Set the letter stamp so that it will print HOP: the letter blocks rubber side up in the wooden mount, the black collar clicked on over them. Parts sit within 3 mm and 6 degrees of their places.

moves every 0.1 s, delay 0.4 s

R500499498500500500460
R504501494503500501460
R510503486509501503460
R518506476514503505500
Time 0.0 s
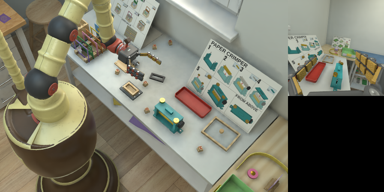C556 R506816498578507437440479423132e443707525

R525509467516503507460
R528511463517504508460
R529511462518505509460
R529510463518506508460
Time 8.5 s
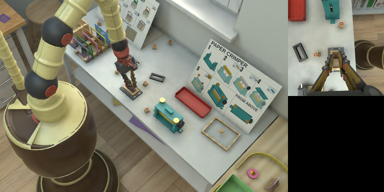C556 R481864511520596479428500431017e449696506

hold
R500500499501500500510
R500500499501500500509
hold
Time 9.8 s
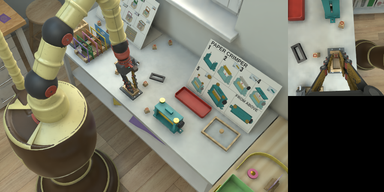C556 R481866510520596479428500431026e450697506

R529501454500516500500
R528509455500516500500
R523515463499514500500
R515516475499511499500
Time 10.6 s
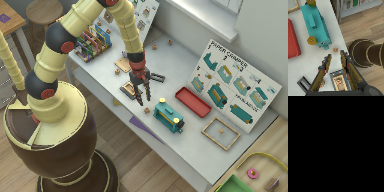C556 R497859485512596474410500456034e462693486

hold
R499507500500500500494
R499515500
R499516500
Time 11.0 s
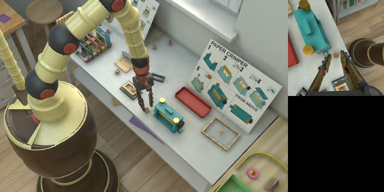C556 R499863481511596473408500462034e466696485

R500511500
hold
R498500498
hold
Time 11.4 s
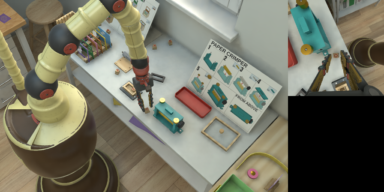C556 R499866482511596473407500462034e468699486

R499499499500500500472
hold
hold
hold
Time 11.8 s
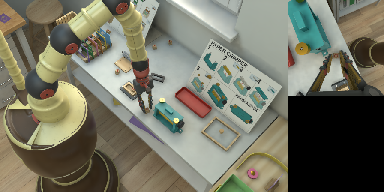C556 R499870482511596473407500462028e469701487

hold
hold
R499496499
R499485499
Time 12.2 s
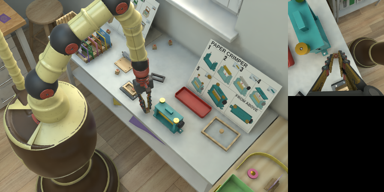C556 R499870482511596473407500462018e469701487

R498473500
R492468509500496500500
R484471520500493500500
R478477531500490500500
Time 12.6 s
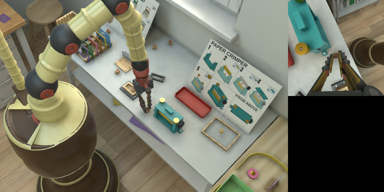C556 R499869482511596473407500462017e469701487

R474484537500488500500
R472491539500487501500
R471497539500487501500
R473503537500488501500
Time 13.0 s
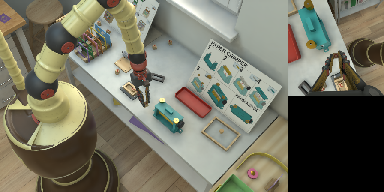C556 R496858486513596474409501457017e460691487

R476507533501489501500
R482511525501491501500
R487511516501493500500
R493507507
